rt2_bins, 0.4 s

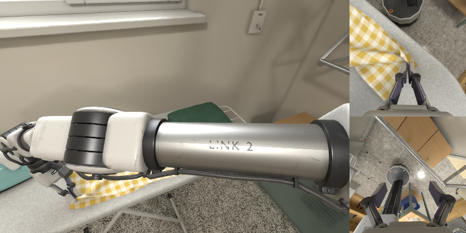R 564 -247 1330, 0 0 -100, 0 -100 0, 96. L 31 809 908, -6 -41 -91, -99 14 0, 3. Camera -125 451 1461, 72 24 -64, 35 -94 4

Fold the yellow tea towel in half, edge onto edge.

0 128 128 128 128 128 128 0 128 128 128 128 128 128 170
